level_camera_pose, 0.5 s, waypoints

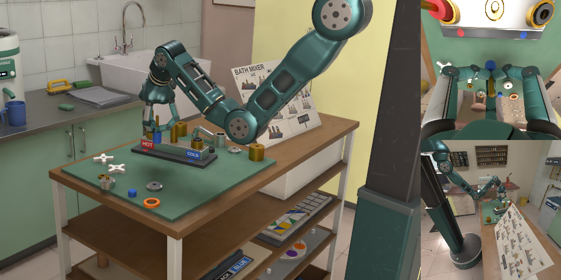R -136 451 1248, 0 100 0, 58 0 -81, 4, tips 0 -10 135, 9 5 135, -9 5 135. Base. Camera 568, 1 35 94, 100 -4 0
R466613562500600500558500419004t500500500i500500500m500500500 B500500500

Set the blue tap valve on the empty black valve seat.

R491607573500600500535500406000t500509493i486492488m513492488
